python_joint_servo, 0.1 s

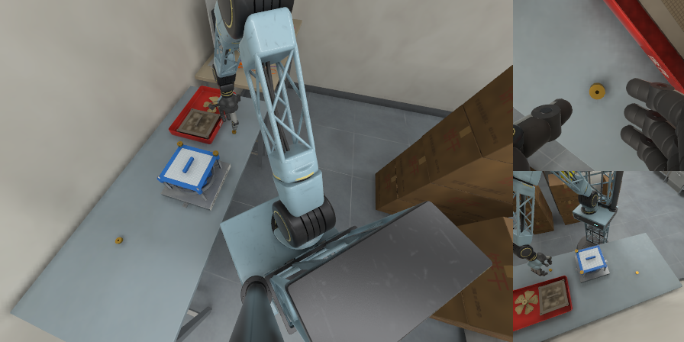R joints 0 35 -1 105 2 40 -4, 711 -10 96, 0 1 -100, 100 2 0, 58, tips 0 -42 176, 30 39 178, 0 40 178, -30 39 178. Torso joints 491. Camera 0 174 805, 44 -21 -87, -43 -90 0
arm.servo_j([0.005, 0.607, -0.020, 1.831, 0.036, 0.705, -0.066])
arm.gripper.move(0.058)
arm.move_thumb(0.000, -0.042, 0.176)
arm.move_index(0.030, 0.039, 0.178)
arm.move_middle(0.000, 0.040, 0.178)
arm.move_ring(-0.030, 0.039, 0.178)
torso.move(0.491)

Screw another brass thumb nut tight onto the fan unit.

arm.servo_j([0.007, 0.656, -0.017, 1.844, 0.033, 0.634, -0.074])
arm.move_index(0.030, 0.038, 0.178)
